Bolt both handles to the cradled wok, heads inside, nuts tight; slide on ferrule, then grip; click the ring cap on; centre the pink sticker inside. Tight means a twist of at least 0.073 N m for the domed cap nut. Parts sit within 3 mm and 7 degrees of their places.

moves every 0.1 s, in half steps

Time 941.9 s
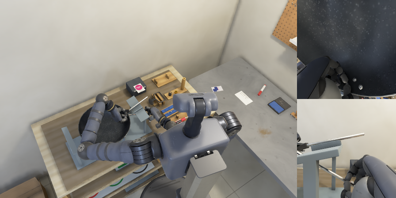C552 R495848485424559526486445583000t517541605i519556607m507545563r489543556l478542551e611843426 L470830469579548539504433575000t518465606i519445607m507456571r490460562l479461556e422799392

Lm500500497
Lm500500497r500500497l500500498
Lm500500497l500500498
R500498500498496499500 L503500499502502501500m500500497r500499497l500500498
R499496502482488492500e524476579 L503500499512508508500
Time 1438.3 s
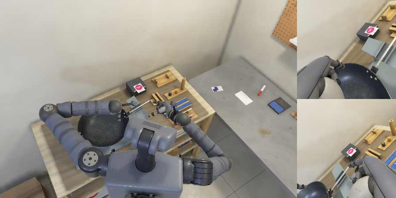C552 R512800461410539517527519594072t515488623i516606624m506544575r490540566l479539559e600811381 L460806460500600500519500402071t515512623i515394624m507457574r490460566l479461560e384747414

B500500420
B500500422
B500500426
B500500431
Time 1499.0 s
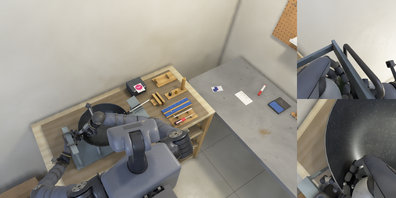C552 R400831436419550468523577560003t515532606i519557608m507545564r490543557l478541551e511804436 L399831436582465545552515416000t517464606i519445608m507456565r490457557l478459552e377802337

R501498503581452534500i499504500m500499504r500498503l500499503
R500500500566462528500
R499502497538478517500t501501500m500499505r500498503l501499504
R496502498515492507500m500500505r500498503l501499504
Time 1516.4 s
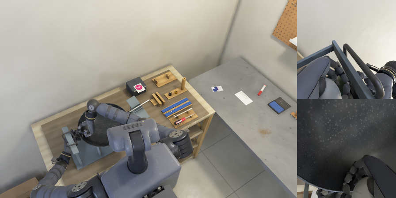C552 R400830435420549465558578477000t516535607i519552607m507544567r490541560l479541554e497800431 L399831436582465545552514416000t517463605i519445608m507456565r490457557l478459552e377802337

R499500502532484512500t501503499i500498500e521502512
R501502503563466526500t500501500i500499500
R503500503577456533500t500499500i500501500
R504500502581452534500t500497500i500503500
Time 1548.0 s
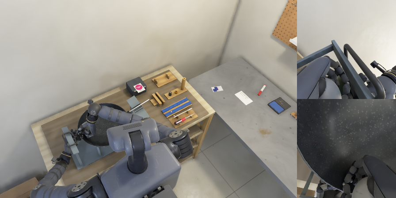C552 R400831435420549465551586502000t516535606i520552606m507544567r490540560l479540554e501802432 L399831437582465545552514416000t517464605i519445608m507456565r490457557l478459552e377802337

R499500502505498502500t502504498i500498500
R501500503533482515500t502503498i500501500m500500502r500501501l500500501
R502500505565464527500t502500499i499505501m500500505r500500502l500500503
R502500505581454534500t501498500i498508501m500500507r499501504l500499503e557510519
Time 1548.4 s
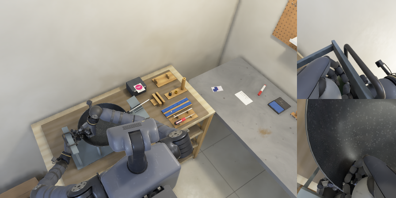C552 R400831435419548466540587530000t517535606i520554607m507544569r490541561l479540555e506804434 L399831437582465545552514416000t517464605i519445608m507456565r490457557l478459552e377802337

R505500504587450537500t501498500i498507501r499501504
R504500502587450537500l500500502
R502500501583452535500r500500502l500500502e560510512
R498502499559466524500
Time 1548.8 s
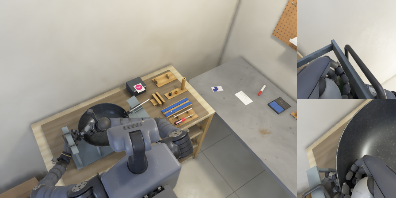C552 R400831436419548467497554584004t518533606i518560608m507544574r490542564l478540558e519806437 L399831436582465545552514416000t517464606i519446607m507456565r490457557l478459552e377802337

R496502498531482514500r500499501l500500501
Rl501500501
Rr500499501
R499500497500500500500
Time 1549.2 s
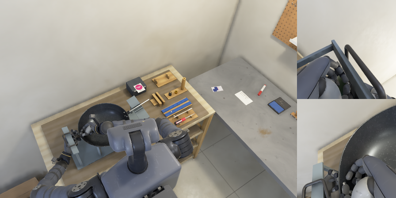C552 R400831436419548467487541590003t518533606i518560607m507544574r490541566l479540559e522807437 L399831436582465545552514416000t517464606i519446607m507456565r490457557l478459552e377802336

Rt500500501
hold
hold
Rt500503501i500496501
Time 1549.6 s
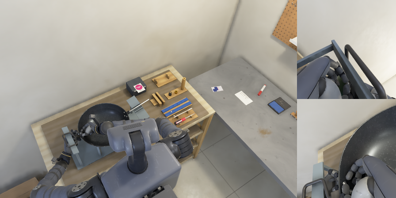C552 R400831436419548467487540591003t518534606i518560608m507544574r490540566l479540559e522807437 L399831436582465545552514416000t517464606i519446607m507456565r490457557l478459552e377802336

R500500500500502500500t500504500
Ri501495500
Rt500498500i501495500
Ri501495500
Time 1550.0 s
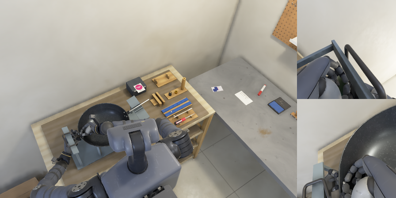C552 R400831436418548468488540591000t518535607i519554608m507544574r490540566l479540559e522807437 L399831436582465545552514416000t517464606i519446607m507456565r490457557l478459552e377802337

R499502502493504497500t500499499i500499499
R498502499461522485500t500503498i500499498m500500499r500500498l500500499
R499500497428542470500t500507497i500498498m500500497r500500497l500500497e448490494
R500498496412550462500t501505498i501497498r500500497
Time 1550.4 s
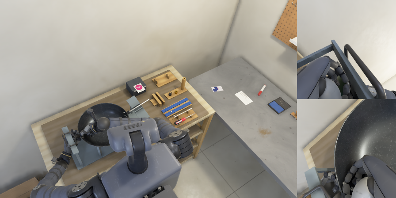C552 R400831436419548467513570571000t516535606i519553607m507544572r490540564l479540557e516806436 L399831437582465545552514416000t517464606i519446607m507456565r490457557l478459552e377802337

R499498497408552461500t502506498i501496498m500500497r500500497l501500498
R499498497408554461500m500500497r500500497l501501498e432482485
R499498497415550464500m500500497l501501498
R501498498447530476500m500500497r500500497l500500498
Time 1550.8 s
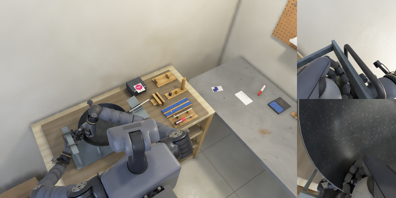C552 R400831435419548466549587507000t516535606i520553606m507544568r490540561l479540554e503803433 L399831437582465545552514416000t517464605i519445607m507456565r490457557l478459552e377802337

R500500500478510490500t502505498i500497499m500500497l500500498
R500500500
Rt502504498i500498500m500500498r500501499l500501499
hold
hold
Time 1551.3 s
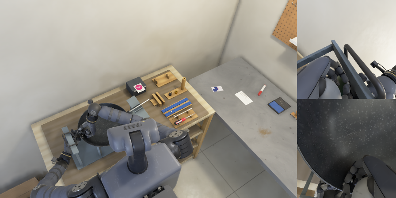C552 R400831435420549465551586502000t516535606i519552606m507544565r490541559l478541553e501802432 L399831436582465545552514416000t517464605i519445607m507456565r490457557l478459552e377802337

R501500503534482513500m500500501r500501500l500500501
R502500505566462528500t501502499i500499500m500500501
R503500503583454535500t500499500i500500499m500500501r500499500l500499500e562512519
R503500503587450537500t500498500i500502500m500500499r500499500l500500499
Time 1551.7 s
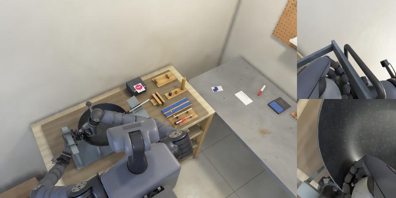C552 R400831436419549467531583547000t517535607i519553607m507544566r490541559l478541553e509804435 L399830437582465545552515416000t517464606i519445607m507456565r490457557l478459552e377802337

R503502503587448537500t500497500i500503500
R501500503583452535500t500497500i500504500e563512511
R501502498559468524500
R497502497529484513500t499498500
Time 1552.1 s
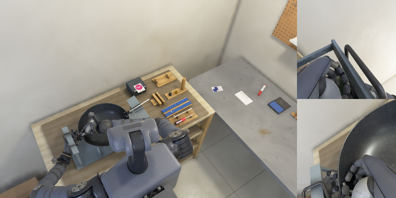C552 R400831436419549468491545589003t517532606i519556606m507544565r490540559l478541552e521806437 L399831436582465545552514416000t517464606i519446607m507456565r490457557l478459552e377802336

R496500498510494507500
R498502499
R499502497500500500500
hold
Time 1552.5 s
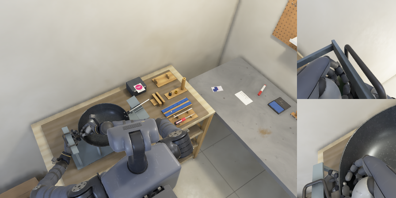C552 R400831436418548467487541591004t517531606i519557606m507544565r490540559l478541552e522807437 L399831436582465545552514416000t517464606i519446607m507456565r490457557l478459552e377802336

Rt501502501i500498502m499499510r500500507l501498507
R500500500t501504501i500497502
Ri500497501r500500506
Rt500504500i500496500m500501502
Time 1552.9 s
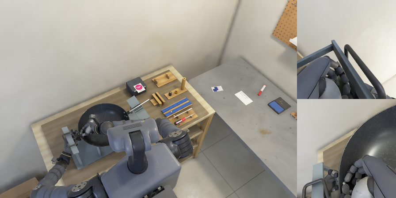C552 R400831436419548467487541591000t517535607i519554608m506543574r490540565l479539559e522807437 L399831436582465545552514416000t517464606i519446607m507456565r490457557l478459552e377802337

Rt500504500
Rt500501499i500498499
R499502497493502497500t501503497i501496497m500500497r500500497l500500498
R499502497461522485500t501505496i501495496l501500497
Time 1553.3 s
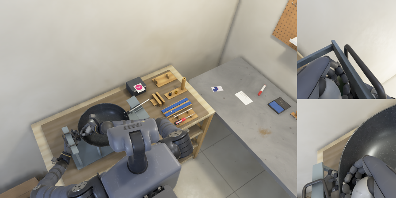C552 R400831436419548467488543590000t517535606i519553608m506543574r490540565l479539559e522807437 L399831436582465545552514416000t517464606i519446607m507456565r490457557l478459552e377802337

R499500497428542470500t501505497m500500497r500500497e448490494
R499498497413550463500t501506497i501495498m500500497r500500497l501501497
R499498497410552462500m500500497r500500497
R501498498408554461500m500500497r500500497l500500498e432482485
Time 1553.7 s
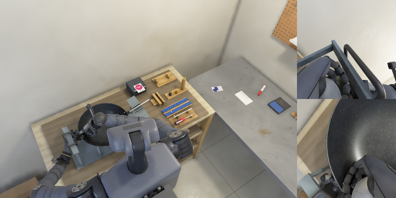C552 R400831435419548467529583548000t517535606i520549605m506544569r490540561l479540555e510805434 L399831437582465545552514416000t517464606i519445607m507456565r490457557l478459552e377802337

R501498498413550463500t502507497m500500497r500500497l500500498
R501498498444530477500m500500497l500500498
R501502498478510490500i500498500m500500497r500501497l500501498
Rt501506498m500500497
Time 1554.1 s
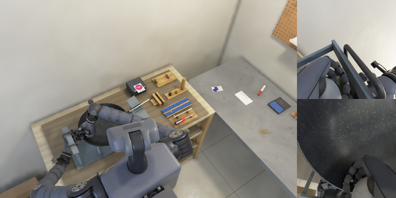C552 R400830435419548465550586503000t517536606i520548605m506544566r490540558l479540553e501803432 L399831437582465545552514416000t517464606i519445607m507456565r490457557l478459552e377802337

Rm500501498l500501499
Rt501508498i500498500m500501498r499501499l500501499
R500502500505498502500
R501502503534482513500t501505498i499501501m500500502r500500501l500500501
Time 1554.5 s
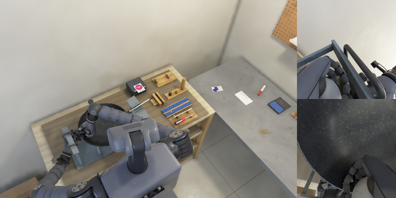C552 R400830435419548466550587504000t517537607i520548606m506545563r490542557l478541551e502803432 L399831436582465545552514416000t517464606i519446607m507456565r490457557l478459552e377802337

R503504503563464526500t501500499i499507502m500499507r500499504l501498505
R503504503581454534500t501497500i498511502m500499506r500499508e559512520
R503504503587450535500t501496500i498511502m500500508l500499506
R503502503589448536500i499508501
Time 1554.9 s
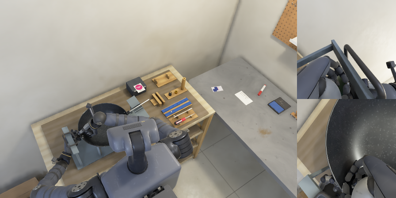C552 R400831436419548467520576562002t517534607i518558608m506543570r490540563l479539557e513805436 L399830436582465545552515416000t517464606i519446607m507456565r490457557l478459552e377802337

R501500503583452535500i499503500m500499503r500500502l500500502e563508511
R501500498558466526500t500499499m500500502r500500502l500500501
R497500497531482514500i500499500
R496500498513492506500t500501500
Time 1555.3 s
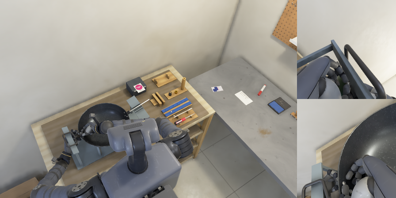C552 R400831436419548467488542590005t518532606i518561608m506543574r490540566l478539559e522806437 L399830436582465545552515416000t517464606i519446607m507456565r490457557l478459552e377802337

hold
Rt500502500i500498500l501500500
Rt499500500i500500501
Ri500501500 Lt502497499i500502499
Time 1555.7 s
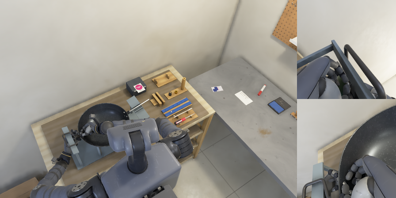C552 R400831436419548467487541590003t518534606i518560608m506543574r490540566l479539559e522806437 L399831436582465545552514416000t517464606i519446607m507456565r490457557l478459552e377802337

Ri500501500 Lt501499500i500501500
Lt500501500i500499500
Lt500503500i500498500
Rt501500500 Lt500504501i500496500
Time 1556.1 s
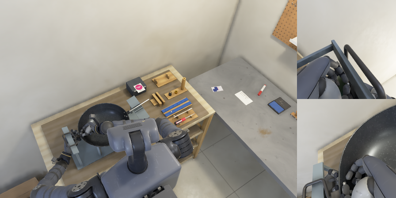C552 R400831436419548467487541590003t517533606i518561607m506544574r490540566l479539559e522806437 L399831436582465545552514416000t517465605i519445607m507456565r490457557l478459552e377802337

hold
Lt501503501
hold
Lt501503501
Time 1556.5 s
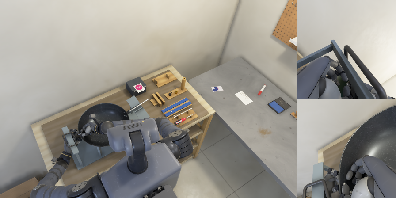C552 R400831436419548467487541590004t518533606i518561607m506544574r490540566l479539559e522806437 L399830437582465545552515416004t516467605i519442607m507456565r490457557l478459552e377802337

Ri499500501
hold
Lt502502501
Rt500501500
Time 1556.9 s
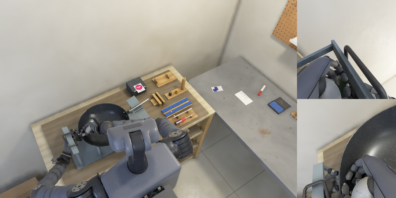C552 R400831436419548467487541590004t518533606i518560608m506544574r490540566l479539559e522806437 L399830436582465545552515416005t516469605i519442607m507456565r490457557l478459552e377802337

hold
Ri500501500 L496502498
L493504497
L489508495
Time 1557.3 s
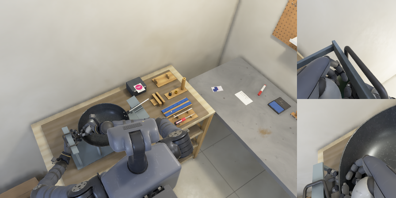C552 R400831436419548467487541590004t518533607i518561608m506544574r490540566l479539559e522806437 L399831436582465545552515416006t518470606i519442607m507456565r490457557l478459552e377802337

L485510493t501500501
L484512493t499498500i499498500m500501503r500502503l500500502
L484514493t499497500m500500506r500502504l500500503
Li499498500m500500506r500501503l501502505
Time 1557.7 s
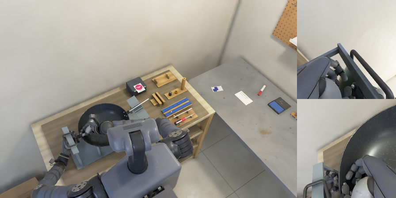C552 R400831436419548467487541590004t518533606i518561608m506544574r490540566l479539559e522806437 L395833435582465545552515416005t518468606i518440607m507457568r490459560l478459554e378803337

Lm500500505r500500502l500501503
L500500500r500500502
Lm500500502l500500502
Lm500500502r500500502
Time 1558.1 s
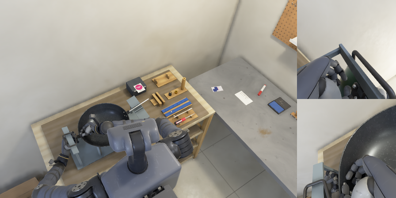C552 R400831436419548467487541590004t518533606i518561608m506544574r490540566l479539559e522806437 L395834435582465545552514416004t517467606i518439608m507457573r490459563l478460557e378803337

Lr500500502
Lr500500502
L504496500r500500502l501501501
R504498502 L508494501500498500500
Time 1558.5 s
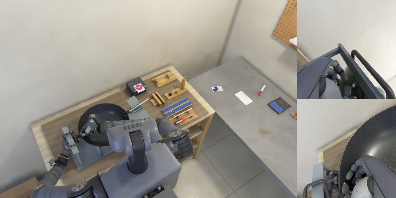C552 R400831436419548467487541590004t518533606i518561608m506544574r490540566l479539559e522806437 L396833435582465545553514416004t517467606i518439608m507457574r490459565l479461559e378803337

R504498500 L513492501498496499500
R503498497498496499500 L513490501498494499500
R500498496 L513490501498496499500
R499500497498498499500 L508494501
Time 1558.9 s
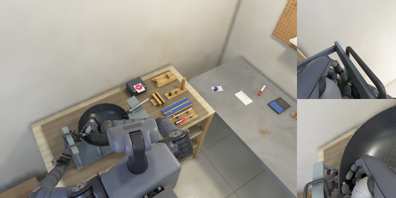C552 R400831435420548465485542590003t518534606i518561608m506544574r490540566l479539559e522806438 L398832435580465548555513418004t517467606i518439608m507457574r490459566l479461560e377803335

R497502497 L505496502
L505498502
R498500499 L505496502
L505496502
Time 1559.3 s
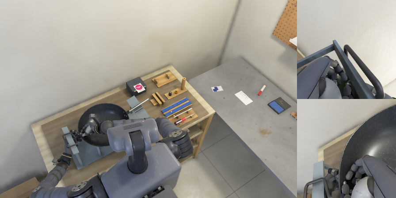C552 R400831435420548464485542589003t518534606i518561608m506544574r490540566l479539559e522806438 L399831436580465548555513418004t517467606i518439608m507457574r490459566l479461560e376803334

hold
Ri500499500
L502498501
Lt501501501
hold
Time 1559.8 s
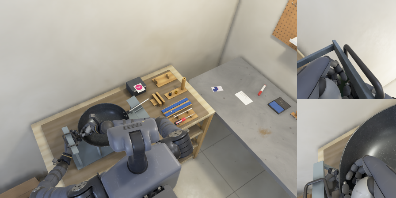C552 R400831435420548464485542590003t518534606i518560608m506544574r490540566l479539559e522806438 L399831436580465548555513418004t517467606i518439608m507457574r490459566l479461560e376803334

Lt501496500i501505500
hold
Ri500501501 Li501505500
Li500505500
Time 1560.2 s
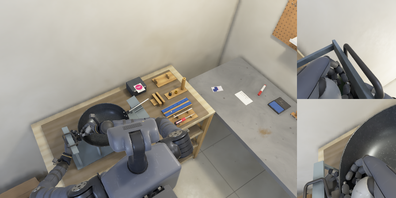C552 R400831435420548464485542589003t518534606i518560608m506544574r490540566l479539559e522806438 L399831436580465548555513418000t517464606i519444608m507457574r490459566l479461560e376803334

Li500505500
Lt501501500i500501499
Ri499501500 Lt501500499i500501498m500500497r500500498l500500498
Li500500499r500500497l500500497
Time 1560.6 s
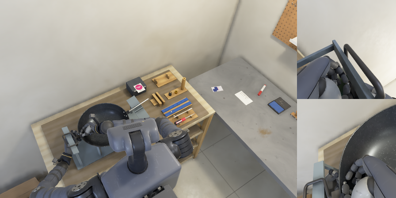C552 R400831435420548464485542589003t518534606i518561608m506544574r490540566l479539559e522806438 L399831436580465548555513418000t517464606i519446607m507457574r490459565l479461559e376803334

Lt501497499i501502499m500500497
Li500502500m500500497r500500497l500500498
Ll500499498
Lm500500498
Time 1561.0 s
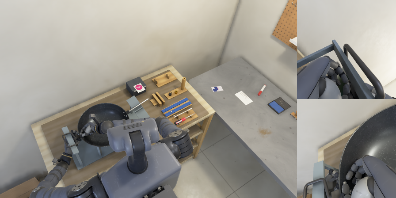C552 R400831435420548464485542589003t518534606i518561608m506544574r490540566l479539559e522806438 L399831436580465548555513418000t517464606i519446608m507457570r490459562l479461556e376803334

hold
Lr499499499
hold
Rt500504500i501495500
hold
Ri501495500
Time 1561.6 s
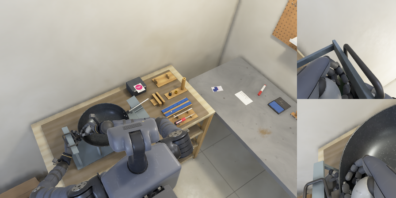C552 R400831435420548464485542589000t518536607i519558608m506544574r490540566l479539559e522806438 L399831436580465548555513418000t517464606i519446608m507457569r490459561l478460555e376803334

Rt500498500i500495500
Ri500495500
Rt500499499i500500499
Rt500503498i500499498m500500499r500500499l500500499
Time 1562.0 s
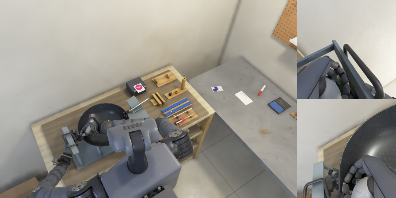C552 R400831435420548464485542590000t518534606i519554608m506544574r490540566l479539559e522806438 L399831436580465548555513418000t517464606i519446608m507457569r490459561l478460555e376803334

Rt501505497i501497497m500500497r500500497l500500497
hold
Rt501505498i501495498m500500497r500500497
Rt500505498m500500497r500500497l501501498
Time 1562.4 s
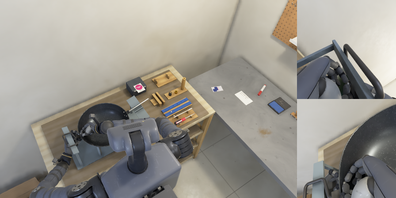C552 R400831435420548464485542589000t518535606i519555607m506544571r490540563l479539556e522806438 L399831436580465548555513418000t517464606i519446608m507457569r490459561l478460555e376803334

Rm500500497l501501498
R501500498484508493500m500500497r500500497l501501498
R501500498457526478500m500500497r500500497l500500498
R499500497437538469500e451488498
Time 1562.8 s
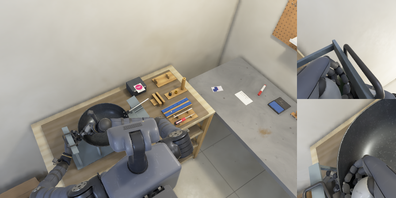C552 R400831435420548464501561579000t517535606i519554608m507544567r490540559l479540554e519806437 L399831436580465548555513418000t517464606i519446608m507457569r490459561l478460555e376803334

R499498497430540466500m500500497r500501497l500500498 Lt500498500
R500498496430540466500
R500498496430542466500
R499498497430542466500m500501498r500501499l500501499
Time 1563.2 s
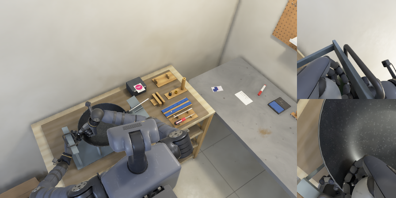C552 R400831434421549463538586533000t517535606i519554608m507544565r490541557l479541552e507803435 L399831436580465548555513418000t517464606i519445608m507457569r490459561l478460555e376803334

R499498497430542466500e448480488
R499498497443532475500
R501500498473514488500r499501499
hold
